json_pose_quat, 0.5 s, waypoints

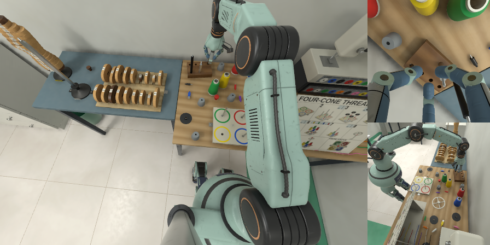R 657 133 150, 7 0 -100, -37 93 -2, 23, tips 0 -20 147, 17 10 146, -17 10 147. Base. Camera 27 216 740, 36 4 -93, 11 -99 0
{"arm": {"position": [0.657, 0.133, 0.150], "rotation": [0.033, -0.191, 0.981, -0.006], "gripper": 0.023, "thumb": [0.000, -0.020, 0.147], "index": [0.017, 0.010, 0.146], "middle": [-0.017, 0.010, 0.147]}, "base": [0.000, 0.000, 0.000]}

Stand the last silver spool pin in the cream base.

{"arm": {"position": [0.658, 0.133, 0.149], "rotation": [0.032, -0.190, 0.981, -0.006], "thumb": [0.000, -0.019, 0.147]}, "base": [0.073, 0.001, 0.002]}
